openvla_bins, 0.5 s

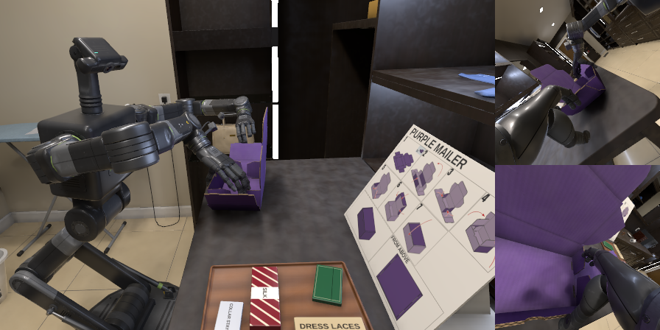R -64 69 947, 13 94 33, 84 7 -54, 96, tips 15 -22 117, 21 122 113, 3 119 118, -12 116 117, -27 109 99. L -11 -79 1248, 19 97 -13, 12 11 99, 54, tips 15 -12 125, 24 -81 125, 6 -81 125, -10 -40 66, -21 -39 59. Base. Camera 484, -4 -92 -39

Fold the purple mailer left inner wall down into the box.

128 128 128 128 128 128 255 128 126 126 128 128 128 129 129 127 128 132 125 128 132 125 124 126 90 126 128 128 143 128 128 128 128 128 128 128 128 128 128 128 128 128 128 128 128 128 128
